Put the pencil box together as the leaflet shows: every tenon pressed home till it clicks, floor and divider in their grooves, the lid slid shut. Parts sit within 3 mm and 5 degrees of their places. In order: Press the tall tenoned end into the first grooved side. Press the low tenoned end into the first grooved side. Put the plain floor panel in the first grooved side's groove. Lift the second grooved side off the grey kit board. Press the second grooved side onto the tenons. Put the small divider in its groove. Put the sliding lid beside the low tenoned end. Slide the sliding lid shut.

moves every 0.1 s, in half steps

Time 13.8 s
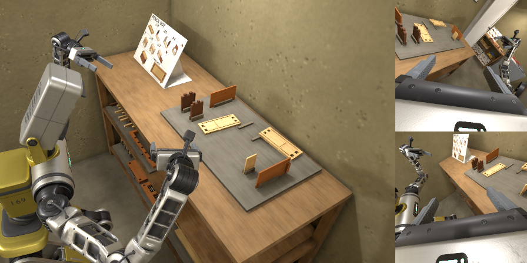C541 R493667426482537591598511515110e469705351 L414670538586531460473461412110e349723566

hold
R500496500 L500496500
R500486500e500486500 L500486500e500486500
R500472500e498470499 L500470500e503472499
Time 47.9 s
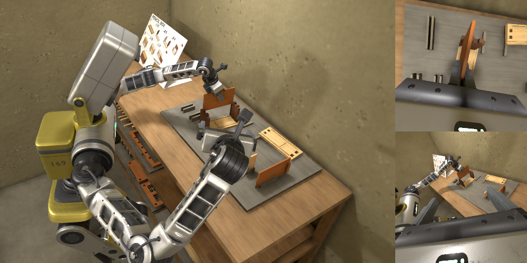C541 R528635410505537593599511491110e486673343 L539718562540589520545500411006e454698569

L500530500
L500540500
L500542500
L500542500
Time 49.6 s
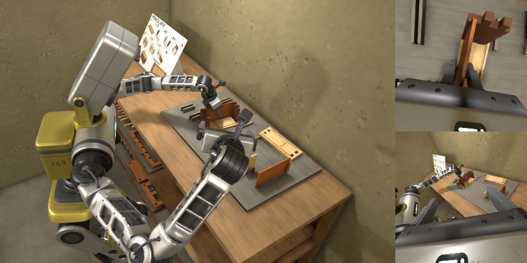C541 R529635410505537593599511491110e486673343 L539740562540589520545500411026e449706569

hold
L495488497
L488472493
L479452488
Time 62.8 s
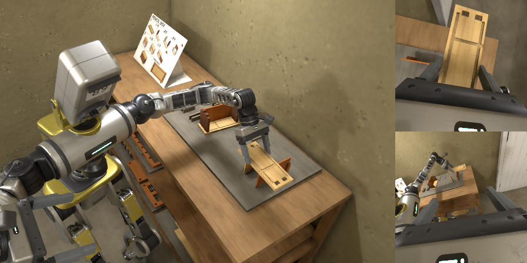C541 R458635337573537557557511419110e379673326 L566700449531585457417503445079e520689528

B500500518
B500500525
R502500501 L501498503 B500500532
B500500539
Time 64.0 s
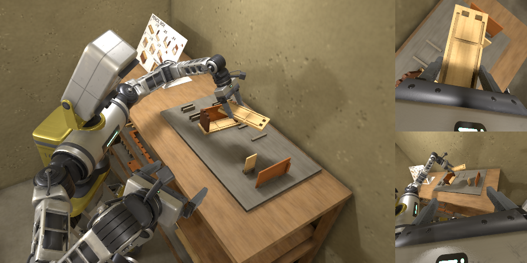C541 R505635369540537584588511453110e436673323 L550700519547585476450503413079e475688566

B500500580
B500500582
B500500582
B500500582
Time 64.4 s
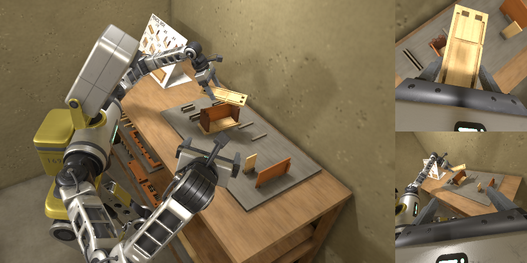C541 R522635395517537591597511477110e467673333 L529700550552585488474503404079e445688578

B500500583
L499500502 B500500582
B500500580
B500500578
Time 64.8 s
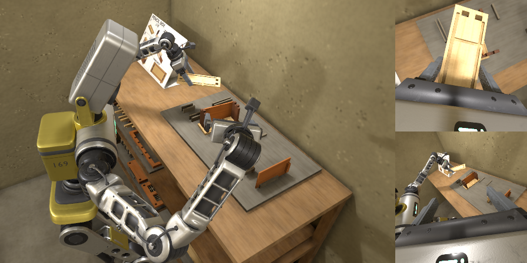C541 R532635423494537593599511502110e495673350 L500700576553585501498503400079e412688581

B500500575
B500500572
L501498498 B500500568
B500500563
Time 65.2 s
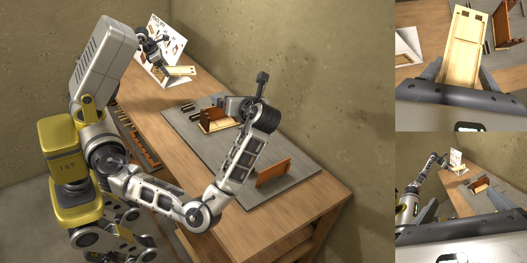C541 R536635450474537589597511523110e515673370 L471700592551585513520503402079e383688578

B500500558
B500500553
B500500547
L502500501 B500500540
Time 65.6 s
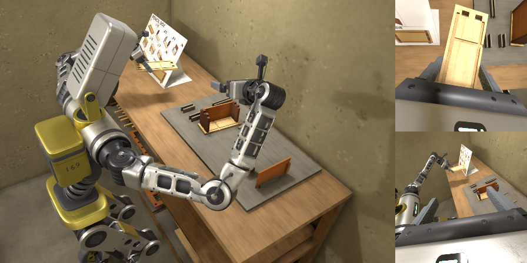C541 R534635469461537584592511538110e527673388 L448700599549585521535503406079e363688571

R499500497 L503500499 B500500533
B500500527
B500500520
R501500498 B500500513
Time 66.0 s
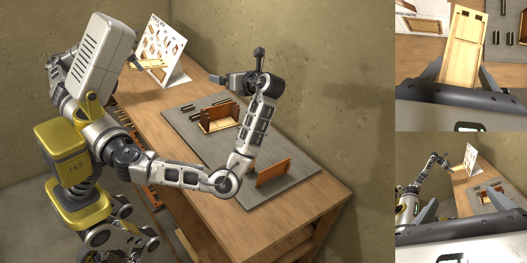C541 R532635477455537581589511545110e532673397 L437700601547585524542503409079e353689566

L503498499
hold
L500500500
hold
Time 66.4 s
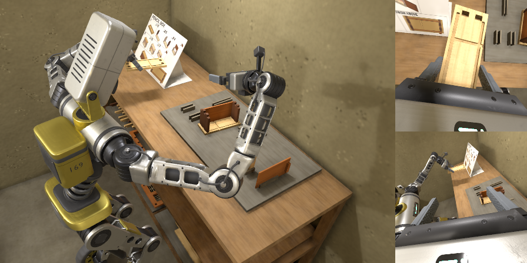C541 R532635477454537581589511545110e532673398 L437700601547585524542503409079e352689566

hold
hold
R493512512 L504500497495496502500
R483526527501498503500 L507500492486492504500
R475544545503496506500 L512500486478488506500
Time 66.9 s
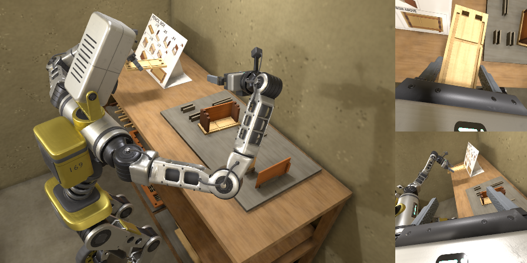C541 R530638480454537581588512545110e533675398 L438700600545587522545499411079e355690567

R467554555505496507500 L516500484472484510500
R463562562503496506500 L517500482469484510500
R461564565503496506500 L517500482467482509500e549496516
R460564567505496507500 L517500482467482509500e539484512
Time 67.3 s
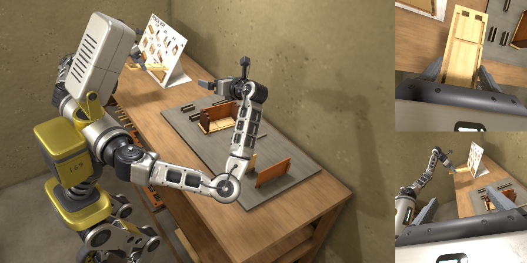C541 R523651494449532580586515548110e533682399 L441700596537593506557483419079e366691571

R460566567505494507494 L518498480468482508500e531478510
R460566565503494506500 L518498480468482508500e523474508
R460564565502496508500 L518498480469482510500e526474507
R461564565503496506500 L518496480469484510500e522474505
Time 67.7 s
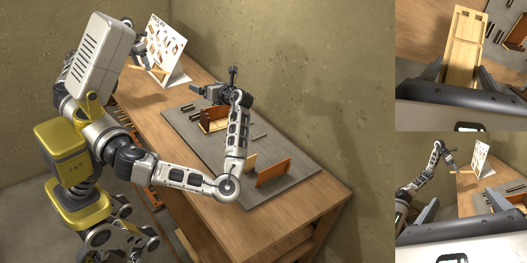C541 R514665508445527579583518552104e534690405 L445700592530594487569469434079e372685573

R461566565505496507500 L518496480468482508500e522478505
R460564567505496507500 L519496483468482508500e525484505
R461564565503496506500 L520496481467482509500e527480506
R461564565503496506500 L520496481467482509500e526488503
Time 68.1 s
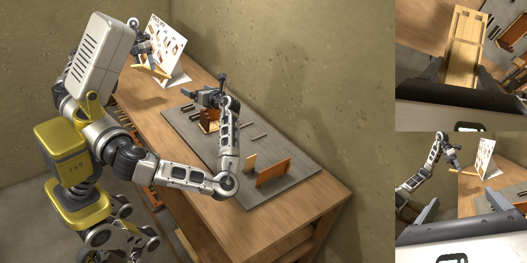C541 R505680523441521578580521556104e533699415 L449699588527591468579460453079e378681574

R461564565503496506500 L520496481467482509500e526496503
R461564565503496506500 L518496480467484509500e524494502
R461564565504496509500 L520494481470482509500e521494503
R463562562505496507500 L520494481469482510500e521500503
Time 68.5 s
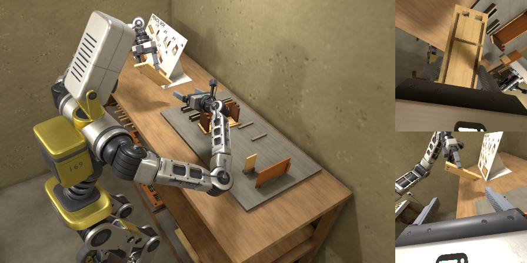C541 R496694538437516576577524559104e529708427 L454698584526583450587457475079e383680574

R466558557503496506500 L520494481467482509500e522506501
R476542544 L521492482467482509500e521506500
R483526527501500503500 L520492484467482509500
R493512512 L521494482467484509500
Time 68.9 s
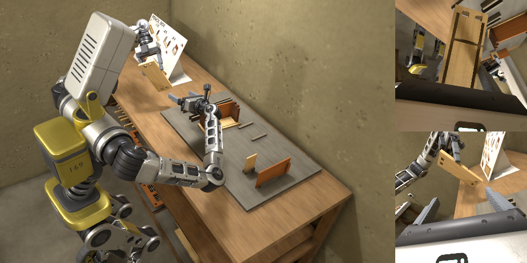C541 R490704547435512575575525561104e524715436 L458697580528570434592461498079e388681574

R498504503 L521494482467484509500
L521492482470482509500
L520492484470482509500
L522492485467482509500
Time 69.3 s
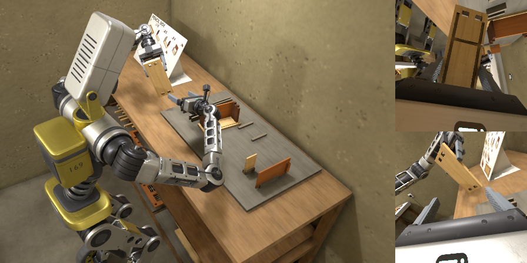C541 R490704548435512575575525561104e524715437 L463696576533555423593469518079e390684574

L522492485467482509500
L522492485467482509500
R500500500 L521492487467482509500
L523492488467482509500
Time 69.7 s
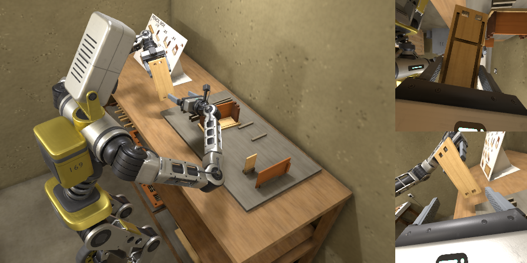C541 R490704548435512575575525561104e524715437 L468694573541537417591483537079e391688574

L523490488467482509500
L522490485467482509500
L523492488467482509500
L522494489467482509500
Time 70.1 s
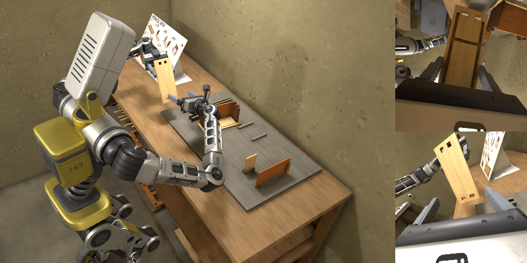C541 R490704548435512575575525561104e524715437 L473692570550520416586501552079e388692573

L522492489468482508500
L522492489470484509500
L521492491472484510500
L516494493477488508500
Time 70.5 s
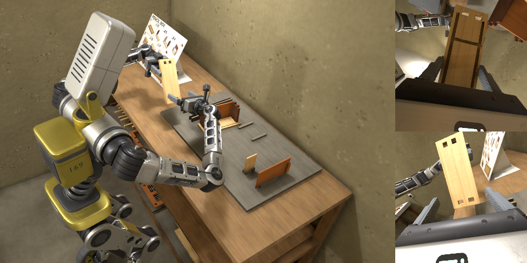C541 R490704548435512575575525561104e524715437 L478690568560505420578520560079e384696573

L509496496485492503500
L505500498493496501500
L501500498497498501500
hold
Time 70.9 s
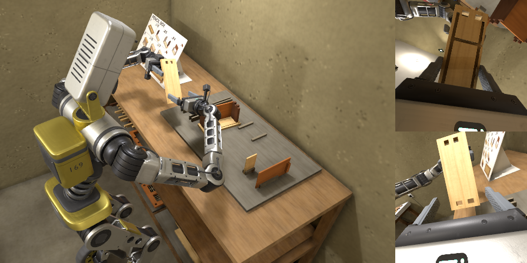C541 R490704548435512575575525561104e524715437 L479690567563500423575526561079e383697572

hold
R490504513
R479506525
R474506531500498500500
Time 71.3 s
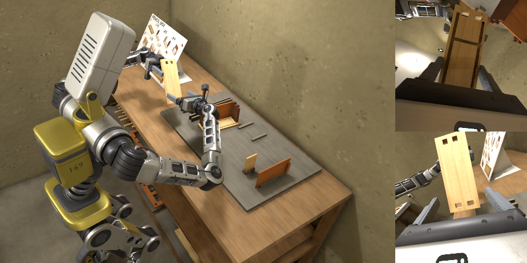C541 R488705551435512575575525561104e523715439 L479690567564500423575526561079e383697572

R475506529
R476506528
R478504527
R480504523
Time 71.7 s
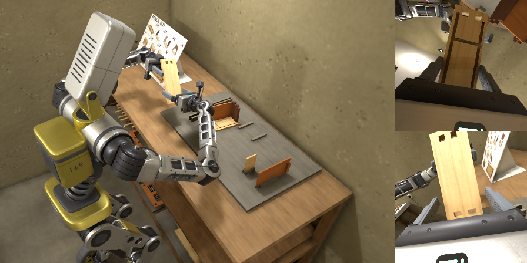C541 R483706557434512574574525562104e521715446 L479690567563500423575526561079e383697572

R482504520
R490502510
hold
hold
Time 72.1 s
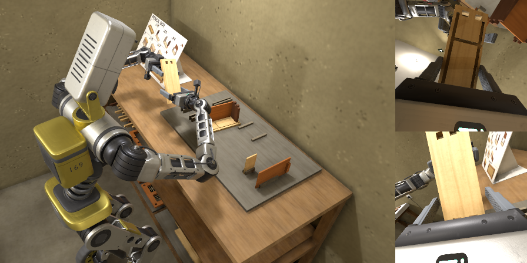C541 R480707560434512574574525562104e519715448 L479690567563500423575526561079e383697572

R500500500500500500460
R500500500500500500460
R500500500500500500460
R500500500500500500490
R500500500500500500490
R500500500500500500490
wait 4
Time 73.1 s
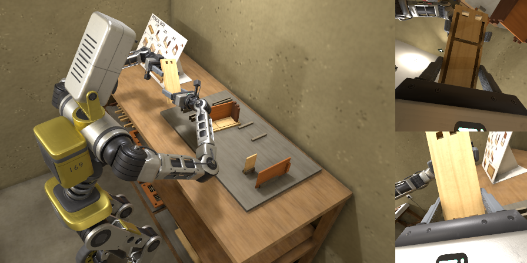C541 R480707560434512574574525562079e519715448 L479690567564500423575526561079e383697572

L500500500500500500520
hold
hold
hold
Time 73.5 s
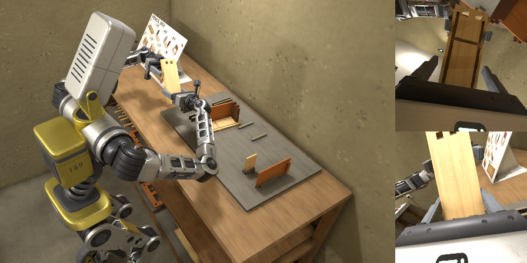C541 R480707560434512574574525562079e519715448 L479690567564500423575526561099e383697572

L494500506
L486500517
R500498500 L476500530
L467500539
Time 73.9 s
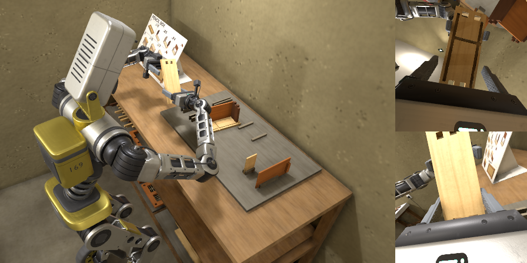C541 R480707560434512574574525562079e519715448 L476690571564500423575526562099e382697572

L467500539
L475498532
L485498519
hold
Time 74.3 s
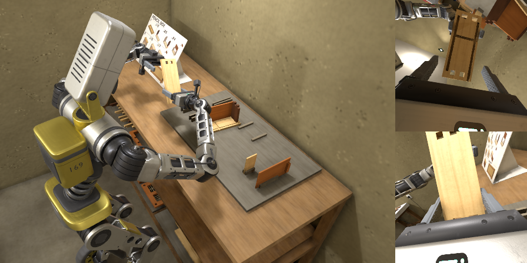C541 R480707560434512574574525562079e519715448 L471690577564500423575526561099e381696573

hold
hold
R506496501496506500500 L500502500505504498500
R513492501491514500500 L497506501514506499500
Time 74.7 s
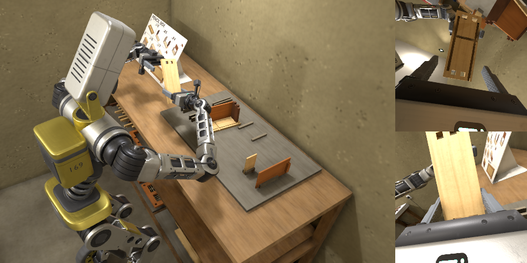C541 R481706560436513575576526560079e520714448 L470690578563501422575524561099e382695573

R523492499487522499500 L497508501523508499500
R531494497482526499500 L495510502529512498500
R538498498478530499500 L495512502532514495500
R540502497478530499500 L495512502532514495500
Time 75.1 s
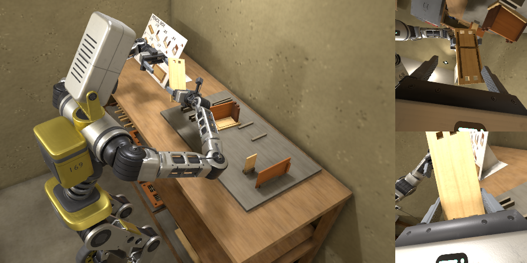C541 R487705560451524584586532540079e527703443 L470692578556516419581510558099e386692573

R539506496478530499500 L494510503534512496500
R540510495477530501500 L495510502534512496500
R540510495477532501500 L495512504534514496500
R542510494477532501500 L495512504534514496500
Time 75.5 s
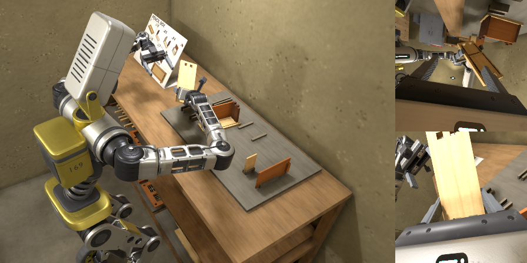C541 R496707559472540587592536514079e531689441 L468695579549535420586494550099e389688574

R542510494478532499500 L495512504534512496500
R541512493478532499500 L495512504533512498500
R538512494479532500500 L494510506533514498500
R541512493479530500500 L494510506534514496500
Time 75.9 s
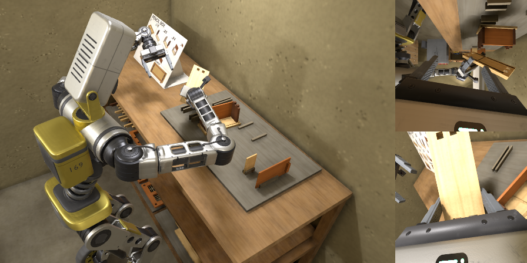C541 R505710557493554584592536485079e531685442 L467697580542554427590480538099e390684574

R541512493478530499500 L494510506534512496500
R537514491478532499500e494472519 L494510506534512496500
R537516491478532499500 L495510509532514495500
R537514491478530499500 L495510509532514495500
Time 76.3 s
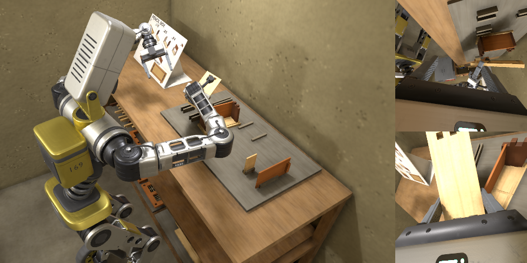C541 R514713555512567573585531458079e530680447 L466700581538570439593469522099e389682574

R535516490477530501500 L496510507534512496500
R536516488478530499500 L496508507534512496500
R536516488478530499500 L495508509534514496500
R534518489478530499500 L497508510534512496500
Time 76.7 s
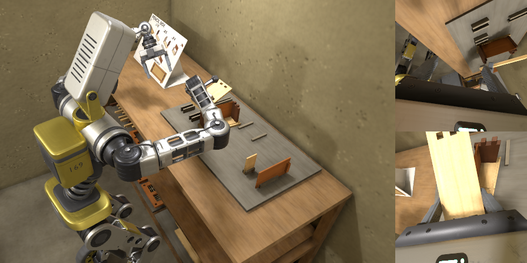C541 R522717553527579555573521435079e527676453 L465702583535583456593463503099e386680574

R534518489478530499500 L497508510531512497500
R532518488478530499500 L497508510531514497500
R529520489479530497500 L497508510534514496500
R524522490480528498500 L497506510534512496500
